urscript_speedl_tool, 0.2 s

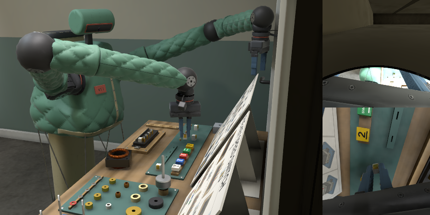R 83 451 1162, 1 100 0, -100 1 -5, 14. L 396 245 1341, 0 100 0, -53 0 -85, 110. Camera 491, 0 29 96, 100 1 0

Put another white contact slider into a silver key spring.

speedl(in_tool([-0.008, 0.055, -0.089, 0.03, 0.08, -0.56]), a=5) # right
rq_move(233) # right
speedl(in_tool([0.000, -0.001, 0.000, 0.00, 0.00, 0.00]), a=5) # left
rq_move(0) # left
